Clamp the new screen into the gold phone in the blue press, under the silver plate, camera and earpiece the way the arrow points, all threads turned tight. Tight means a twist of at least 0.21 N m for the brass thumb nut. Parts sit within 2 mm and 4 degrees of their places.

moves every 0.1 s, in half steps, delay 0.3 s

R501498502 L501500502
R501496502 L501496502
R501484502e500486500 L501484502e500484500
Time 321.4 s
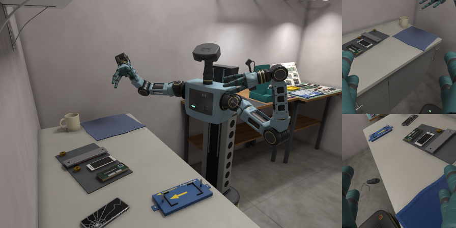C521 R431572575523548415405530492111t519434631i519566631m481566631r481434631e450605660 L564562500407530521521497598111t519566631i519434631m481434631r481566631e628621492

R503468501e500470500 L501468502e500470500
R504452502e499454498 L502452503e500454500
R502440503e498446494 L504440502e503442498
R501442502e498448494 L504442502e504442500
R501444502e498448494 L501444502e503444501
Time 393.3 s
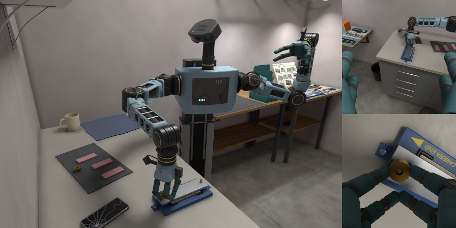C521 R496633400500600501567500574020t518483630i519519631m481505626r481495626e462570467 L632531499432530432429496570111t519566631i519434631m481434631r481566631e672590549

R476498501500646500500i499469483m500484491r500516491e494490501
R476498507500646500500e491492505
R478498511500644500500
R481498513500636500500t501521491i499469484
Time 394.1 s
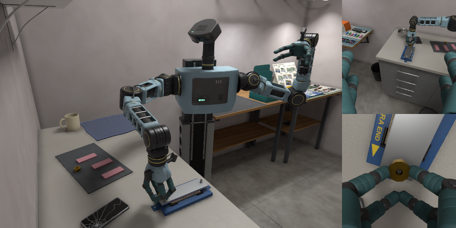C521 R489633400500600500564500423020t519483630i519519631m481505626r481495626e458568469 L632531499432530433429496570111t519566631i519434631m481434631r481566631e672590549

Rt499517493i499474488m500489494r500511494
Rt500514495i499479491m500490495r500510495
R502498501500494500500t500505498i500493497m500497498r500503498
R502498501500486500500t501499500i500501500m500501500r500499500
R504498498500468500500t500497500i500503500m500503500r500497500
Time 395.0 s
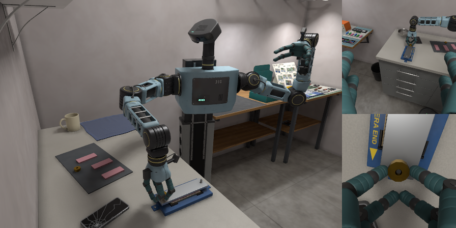C521 R490633399500600500574500433027t519478631i519522631m481509627r481492627e459569469 L632531499432530432429496570111t519566631i519434631m481434631r481566631e672590549

R521500499500358500500m500510503r500490503
R522498505500356500500i500500501m500510503r500490503
R522498511500356500500m500507502r500493502
R519498515500356500500i500501500m500505502r500495502
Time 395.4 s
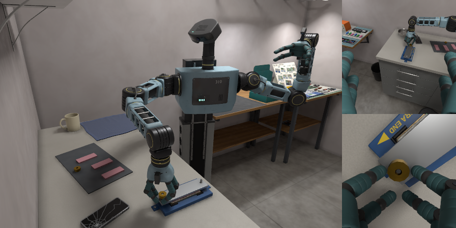C521 R493633398500600500600500503030t519477631i519523631m481515628r481485628e462569467 L632531499432530432429496570111t519566631i519434631m481434631r481566631e672590549

R516500518500356500500
R511500522500356500500
R507498524501356498500e485492506
R501498524501356498500
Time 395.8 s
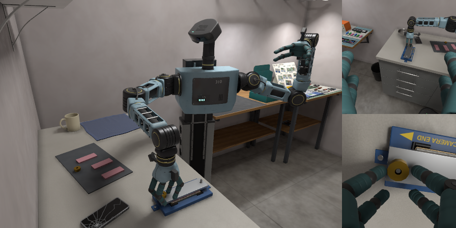C521 R497633400499600500561500579030t519477631i519524631m481523631r481478631e461570468 L632531499432530432429496570111t519566631i519434631m481434631r481566631e672590549

R495498525501356498500
R491500524500356500500
R487498523500356500500
R483500520500356500500
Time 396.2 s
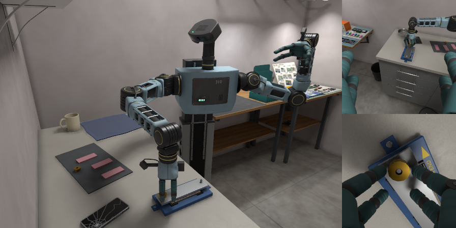C521 R497633404500600500477500597031t519477631i519524631m481523631r481477631e458569469 L632531499432530433429496570111t519566631i519434631m481434631r481566631e673590549

R480500515501354498500
R477500509501354498500
R476498504500356500500
R476498501500356500500
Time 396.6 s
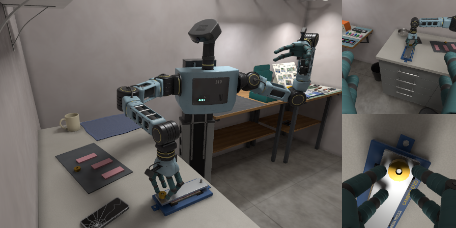C521 R494633407500600500406500533031t519477631i519524631m481523631r481477631e454569472 L632531499432530433429496570111t519566631i519434631m481434631r481566631e673590549

R475498495500356500500e496496502
R479500491500356500500e503494497
R483500486500356500500
R487500484500356500500
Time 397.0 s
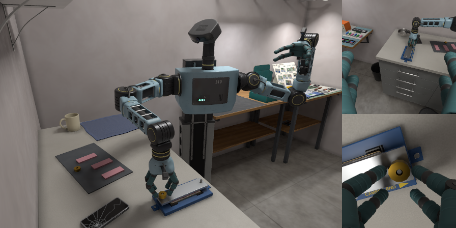C521 R490633407500600500414500448031t519477631i519524631m481523631r481477631e452570473 L632531499432530432429496570111t519566631i519434631m481434631r481566631e673590549

R490498481500356500500
R494498479500356500500
R499498479500362500500
R501500486500404500500
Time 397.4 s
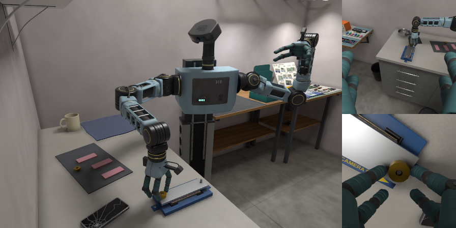C521 R488633403500600500485500401031t519477631i519524631m481523631r481477631e454570472 L632531499432530432429496570111t519566631i519434631m481434631r481566631e673590549

R501500496500450500500
hold
hold
R499498502
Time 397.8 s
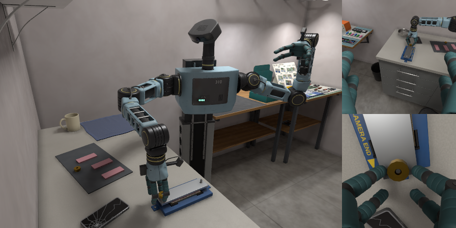C521 R488633401500600500537500407031t519477631i519524631m481523631r481477631e456570470 L632531499432530432429496570111t519566631i519434631m481434631r481566631e673590549

hold
Rt500504500i500495500m500495500r500505500
R499498502500502500500
R497498503500506500500t500504500m500495500r500505500
R499498504500510500500t500499500i500499500m500495500r500504500
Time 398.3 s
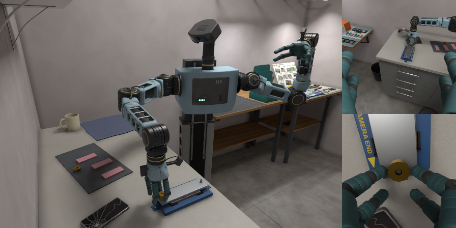C521 R488633401500600500538500408027t519478631i519522631m481521631r481479631e456570470 L632531499432530432429496570111t519566631i519434631m481434631r481566631e673590549

R499500504500516500500t500513496i500481493m500482493r500518493
R498500506500532500500t500525488i500464480m500466480r500534480
R497500510500554500500t499532482i500455468m500460469r500540469
R497498516500588500500t499529484i500459472m500472479r500528479
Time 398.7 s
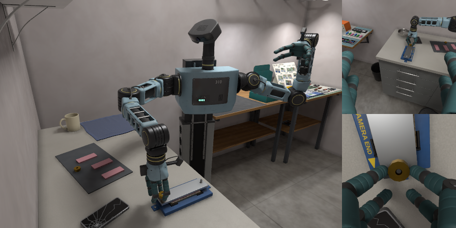C521 R488633401500600500533500406023t519480631i519519631m481514630r481486630e456570470 L632531499432530432429496570111t519566631i519434631m481434631r481566631e673590549

R501498521498618499500t500528486i500460474m500473481r500527481
R504498524500636500500t501527487i500461475m500474482r500526482e484492510
R509498523500644500500i500461476m500475483r500525483
R512498520500644500500t500526488i500462477m500476484r500524484
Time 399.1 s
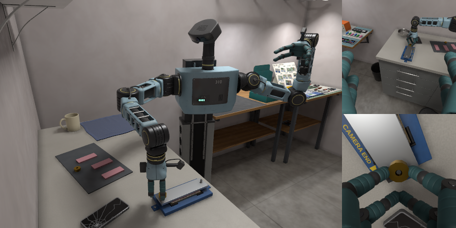C521 R488633404500600500476500403019t518482630i519518630m481505626r481495626e454570472 L632531499432530433429496570111t519566631i519434631m481434631r481566631e673590549

R517498517500644500500t500525488i500463478m500477484r500523484
R520498514500644500500t500524489m500477485r500523485
R522498508500646500500i500464479m500478485r500522485
R523498503500646500500
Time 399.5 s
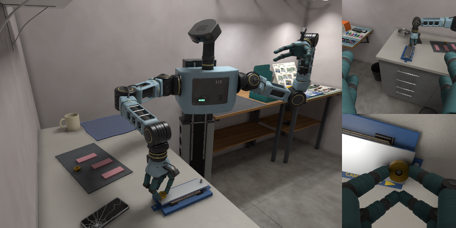C521 R491633407500600500410500456019t518482630i519518630m481505626r481495626e452569473 L632531499432530432429496570111t519566631i519434631m481434631r481566631e673590549

R523498498498646499500t500523489i500465480m500479486r500521486e515494489
R521498494498644499500
R519498490500644500500
R516498484500644500500t501523490i499465480
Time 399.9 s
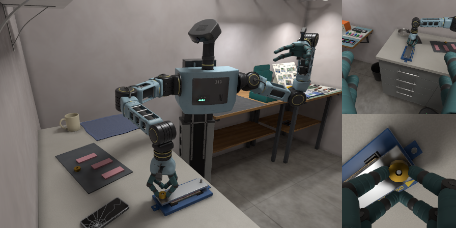C521 R495633407500600500409500542019t518482630i519518630m481505626r481495626e454570472 L632531499432530432429496570111t519566631i519434631m481434631r481566631e673590549

R511498480500644500500i499465480
R507498479499644502500
R501498480499644502500
R497498479499644502500
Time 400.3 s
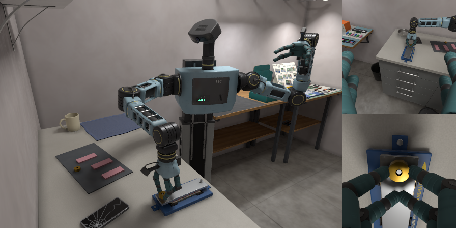C521 R497633404500600501465499594019t519482630i519518630m481505626r481495626e458569469 L632531499432530432429496570111t519566631i519434631m481434631r481566631e672590549

R491498480497644500500
R486496483497644500500
R482498488500644500500t499522490i499466481m500480487r500520487e509494495
R479498491500644500500
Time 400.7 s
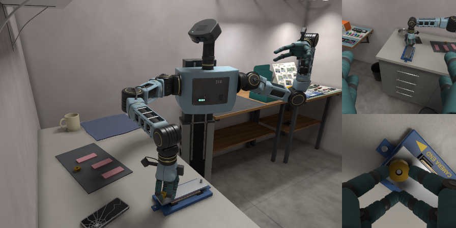C521 R497633400500600501550500587019t519482630i519518630m481505626r481495626e461570468 L632531499432530432429496570111t519566631i519434631m481434631r481566631e673590549

R478498495500646500500
R476496501499646502500
R478496505499644502500
R478498511500644500500
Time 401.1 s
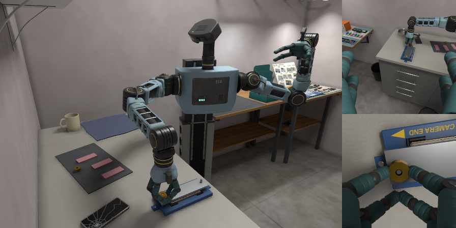C521 R493633398500600500600500505019t518482630i519518630m481505626r481495626e462569467 L632531499432530432429496570111t519566631i519434631m481434631r481566631e672590549

R481498513500636500500
R488498511500596500500t501522490i499466480
Ri499466480
R497496503500516500500i499466480
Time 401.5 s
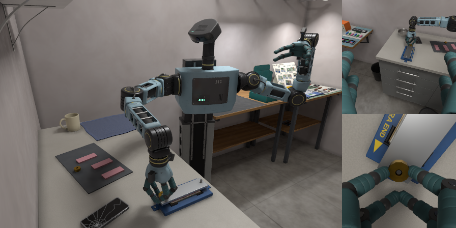C521 R490633399500600500576500435019t518482630i519518630m481505626r481495626e459569469 L632531499432530433429496570111t519566631i519434631m481434631r481566631e672590549

Ri499466480
Ri499465480
Rt500517493i499473487m500484491r500516491
R500498500500494500500t500506498i500490497m500494497r500506497
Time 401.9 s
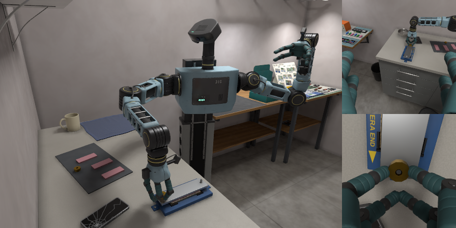C521 R489633400500600500560500420019t519482630i519518630m481505626r481495626e458569469 L632531499432530432429496570111t519566631i519434631m481434631r481566631e672590549

R500498500500486500500t500499500i500501500m500501500r500499500
R503498497500468500500t500497500i500503500m500503500r500497500
R505498497500446500500t500497500i500504500m500504500r500496500
R509498495500424500500
R512498495500406500500
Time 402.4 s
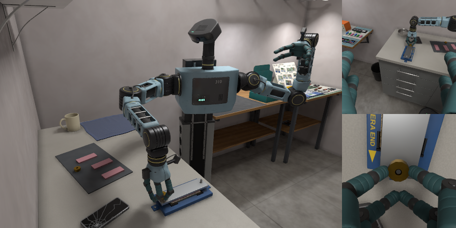C521 R489633400500600500564500424023t519480630i519520631m481507627r481493627e458569469 L632531499432530432429496570111t519566631i519434631m481434631r481566631e672590549

R514500496500396500500i500500499m500507501r500494501
R517500498500392500500i500501500m500510503r500491503
R517500501500392500500m500510503r500490503
R516498503500398500500t500499501m500508503r500492503
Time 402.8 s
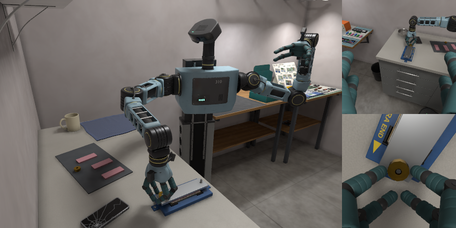C521 R491633398500600500592500462029t519477630i519523631m481510627r481490627e460569468 L632531499432530432429496570111t519566631i519434631m481434631r481566631e672590549

R510498503500430500500r500494502
R505498504500464500500m500503501
hold
hold
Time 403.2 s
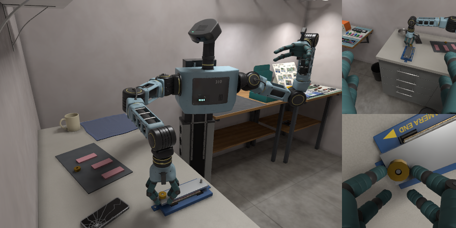C521 R494633398500600500596500528030t519476631i519523631m481521631r481479631e462570467 L632531499432530432429496570111t519566631i519434631m481434631r481566631e672590549

Rm500501500r500499500
Rt500505500i500496500m500495500r500505500
R497500500500502500500m500495500r500505500
R497500500500504500500t500505500i500496500r500505500
R496500502500510500500t500501500i500496500m500496500r500504500
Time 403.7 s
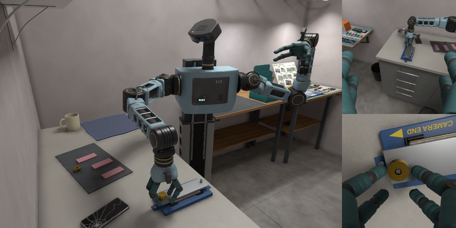C521 R494633398500600500594500533029t519477631i519523631m481522631r481478631e462570467 L632531499432530432429496570111t519566631i519434631m481434631r481566631e672590549

R496498502500516500500t500513495i500482493m500483493r500518493
R493498502500534500500t500524488i500466481m500467481r500533481
R489500501500554500500t500529483i500459473m500464474r500536474e499494502
R486498501500584500500t500526487i500463478m500476484r500523484e496492505
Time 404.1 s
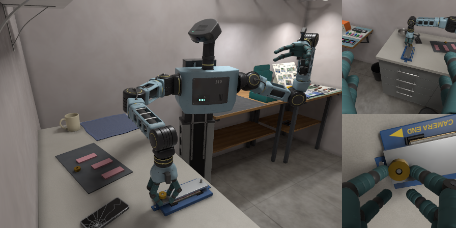C521 R494633398500600500596500530023t519480631i519520631m481517631r481484631e462570467 L632531499432530432429496570111t519566631i519434631m481434631r481566631e672590549

R482498503500610500500i500463479m500477486
R481498508500626500500t500524489i500464479m500478486r500522486
R481498510500624500500i500465480m500478486r500521486
R487498510499588502500t500523490i500465481m500479487r500521487
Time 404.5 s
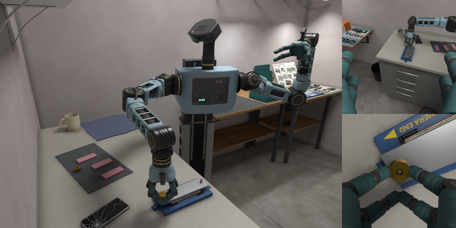C521 R492633398500600500599500483019t519483630i519518630m481505626r481495626e461569468 L632531499432530432429496570111t519566631i519434631m481434631r481566631e672590549

R495498506500546500500t500522490i500466482m500480488r500520488
R497498503i500467483m500481489r500519489
Rt500521491i500468484m500482489r500518489
Ri500469484
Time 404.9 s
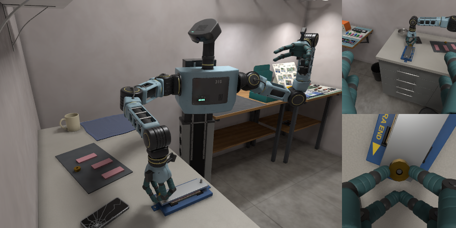C521 R489633399500600500573500432019t519483630i519518630m481505626r481495626e459569469 L632531499432530432429496570111t519566631i519434631m481434631r481566631e672590549

Rt500516494i500476490m500487493r500513493
R502498501500496500500t500505498i500492497m500495498r500505498
R502498501500492500500t500499500i500501500m500501500r500499500
R502498501500484500500t500497500i500503500m500503500r500497500
R502494501499478502500t500496500i500505500m500505500r500495500
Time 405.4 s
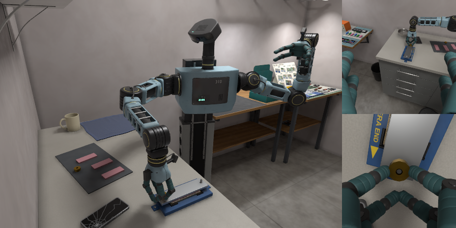C521 R489633399500600500573500431020t519482630i519519630m481505627r481495627e459569469 L632531499432530432429496570111t519566631i519434631m481434631r481566631e672590549

R497476503495480503500t500490500i500511500m500516502r500484502
R488456508488484505500t500492500i500508500m500517503r500483503
R454448527469478516500t499496500i500504500m500514503r500486503
R420456550451464527500m500509502r500491502
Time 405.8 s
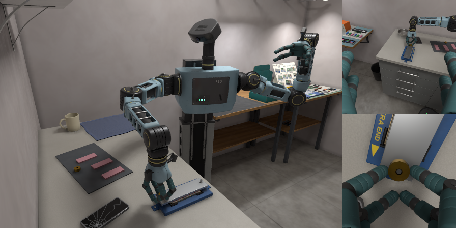C521 R490632399499600499580500440032t519476631i519524631m481512628r481488628e458568469 L632531499432530432429496570111t519566631i519434631m481434631r481566631e672590549

R393472570445454535500
R383488579450450539500
R380498580461450538500
R380500577473450540500
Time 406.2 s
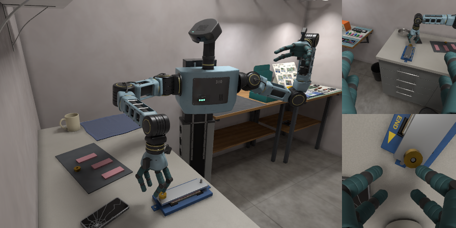C521 R480625404490597478588499453041t518472631i519529631m481526631r481474631e441565483 L633531499432530433429496570111t519566631i519434631m481434631r481566631e672590549

R377502577485452537500
R375500576495454535500
R372500576506456531500e478524637
R371498575516456528500
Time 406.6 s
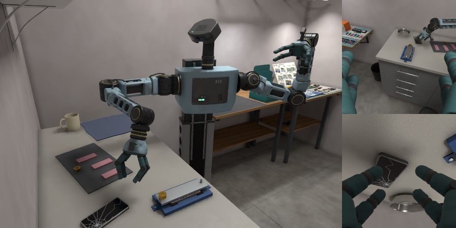C521 R458624417480585451597512481040t518472631i519529631m481527631r481473631e425569509 L632531499432530433429496570111t519566631i519434631m481434631r481566631e672590549

R372500573526456522500
R371500572537454515500
R369500571548452508500
R373502569556450502500e500498500
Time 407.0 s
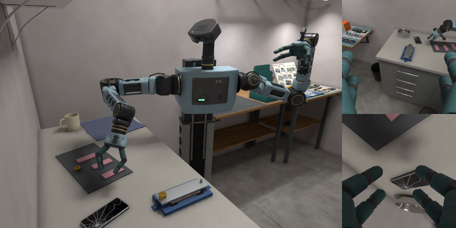C521 R433624431479584450594531513040t518472631i519529631m481527631r481473631e422573532 L632531499432530433429496570111t519566631i519434631m481434631r481566631e672590549

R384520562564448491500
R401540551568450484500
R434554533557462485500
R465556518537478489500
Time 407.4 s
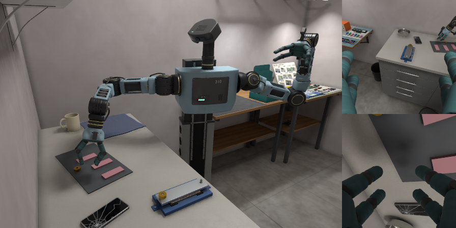C521 R413625443488594469586526545040t518472631i519529631m481527631r481473631e422572535 L632531499432530432429496570111t519566631i519434631m481434631r481566631e672590549

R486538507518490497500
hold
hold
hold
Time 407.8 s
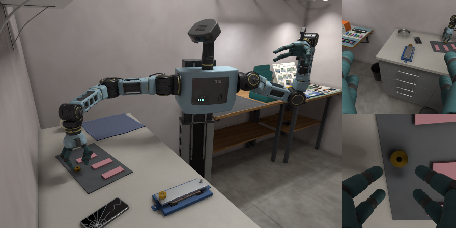C521 R402635449501600499575500566040t518472631i519529631m481527631r481473631e423570522 L632531499432530433429496570111t519566631i519434631m481434631r481566631e672590549

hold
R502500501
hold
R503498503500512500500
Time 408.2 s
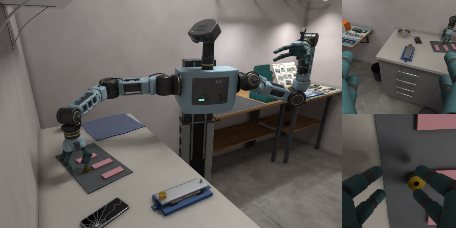C521 R402635449500600500574500567040t518472631i519529631m481527631r481473631e423570522 L632531499432530432429496570111t519566631i519434631m481434631r481566631e672590549

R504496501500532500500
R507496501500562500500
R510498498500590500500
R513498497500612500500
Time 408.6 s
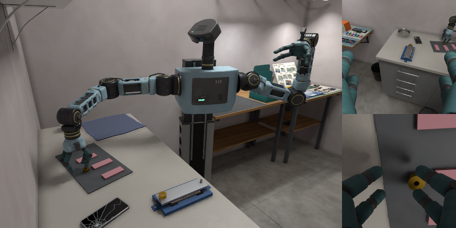C521 R402635449500600500577500564040t518472631i519529631m481527631r481473631e423570522 L632531499432530433429496570111t519566631i519434631m481434631r481566631e673590549

R513498497500624500500
R514500499500628500500
R513502497500626500500e501506498
R511514499498606499500
